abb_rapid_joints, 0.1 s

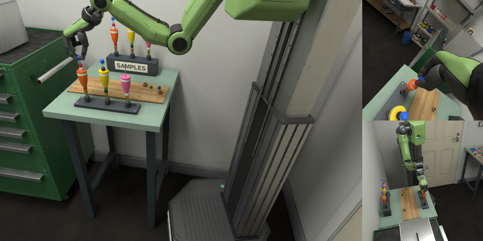R joints 24 5 98 -85 8, 596 -202 199, 0 0 -100, 99 -15 0, 7, tips 15 36 124, 24 58 125, 6 57 125, -10 41 59. Torso joints 852. Base. Camera 360 676 548, -14 -80 -59, -99 13 7
MoveAbsJ [23.9,5.4,97.9,-85.3,8.3], vmax, fine, tool0;
g_MoveTo 6.7;
Set_thumb [14.8,35.8,124.2];
Set_index [23.6,57.5,125.3];
Set_middle [5.9,57.5,125.1];
Set_ring [-9.7,41.3,59.1];
Set_torso [852.5];
Set_base [0.0,0.0,0.0];

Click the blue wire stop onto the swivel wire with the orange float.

MoveAbsJ [23.7,5.4,97.7,-84.8,8.3], vmax, fine, tool0;
g_MoveTo 6.4;
Set_thumb [15.3,35.2,124.2];
Set_index [24.1,58.5,125.3];
Set_middle [5.9,58.0,125.1];
Set_ring [-9.8,41.3,59.1];
